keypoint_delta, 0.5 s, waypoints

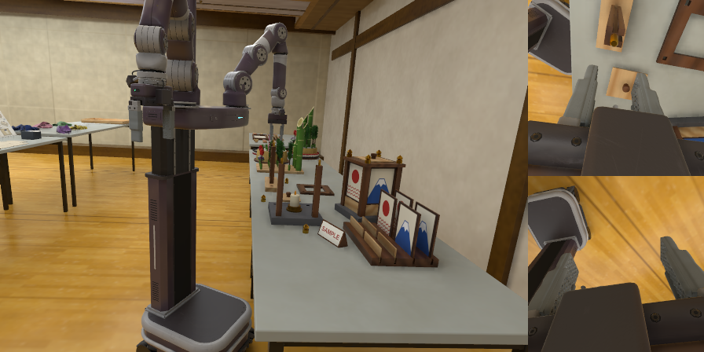R -274 93 819, 0 100 0, -45 0 -89, 94. L 72 169 1672, 0 100 1, 100 0 2, 40. Base. Camera 443, 1 22 98, 100 -5 0

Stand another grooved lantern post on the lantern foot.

R500500501500500499500499499 L492499536500499499500499500 B500500500
